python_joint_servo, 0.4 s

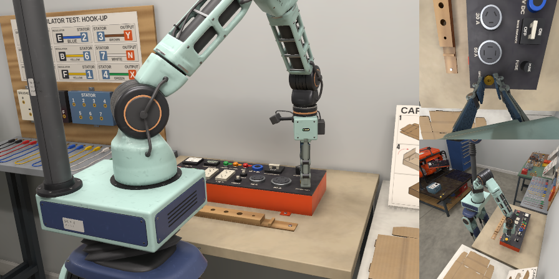R joints 48 42 25 105 -27 39 -114, 456 -231 88, 0 0 -100, 96 29 0, 25. Torso joints 419. Base. Camera -700 -516 560, 86 43 -28, 43 -90 -6
arm.servo_j([0.837, 0.729, 0.441, 1.841, -0.472, 0.678, -1.986])
arm.gripper.move(0.025)
torso.move(0.419)
base.move(0.000, 0.000, 0.000)

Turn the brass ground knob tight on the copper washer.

arm.servo_j([0.677, 0.690, 0.232, 1.846, -0.248, 0.635, -1.293])
arm.gripper.move(0.014)
